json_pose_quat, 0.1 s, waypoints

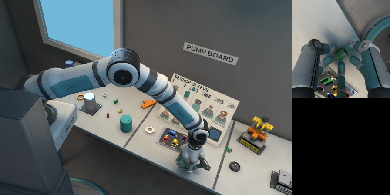R 186 -613 784, 0 0 -100, 25 97 0, 39, tips 0 -27 147, 26 -9 147, 16 23 147, -16 22 147, -27 -9 147. Base. Camera -483 -491 1754, 74 11 -67, 21 -98 6
{"arm": {"position": [0.186, -0.613, 0.784], "rotation": [0.001, -0.126, -0.992, -0.002], "gripper": 0.039, "thumb": [0.000, -0.027, 0.147], "index": [0.026, -0.009, 0.147], "middle": [0.016, 0.023, 0.147], "ring": [-0.016, 0.022, 0.147], "little": [-0.027, -0.009, 0.147]}, "base": [0.000, 0.000, 0.000]}

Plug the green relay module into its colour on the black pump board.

{"arm": {"position": [0.186, -0.612, 0.782], "gripper": 0.025, "thumb": [0.000, -0.020, 0.147], "index": [0.019, -0.006, 0.147], "middle": [0.012, 0.017, 0.147], "ring": [-0.011, 0.015, 0.147], "little": [-0.020, -0.006, 0.147]}}
